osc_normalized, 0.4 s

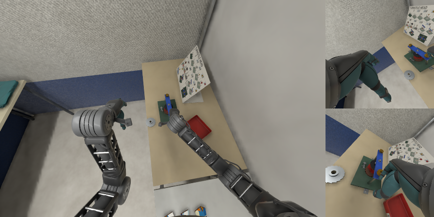R 494 -113 139, 1 0 -100, 97 -24 1, 23, tips 15 19 124, 15 70 124, 7 44 74, -10 40 66. L 451 140 380, 0 0 -100, -100 0 0, 96, tips 15 12 123, 21 -106 124, 4 -106 125, -13 -107 122. Base. Head -9 63. Camera 222 -9 849, 45 -7 -89, -15 -99 0

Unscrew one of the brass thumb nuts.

[0.188, -0.021, 0.000, 0.000, 0.000, 0.000, 0.49, 0.000, 0.000, 0.000, 0.001, 0.016, 0.005, 0.000, 0.000, 0.000, 0.000, 0.000, 0.000, 0.000, 0.000, 0.000, 0.000, 0.000, 0.000, -1.00, 0.000, 0.000, 0.000, 0.000, 0.000, 0.000, 0.000, 0.000, 0.000, 0.000, 0.000, 0.000, 0.000, 0.000, 0.000, 0.000, 0.000]
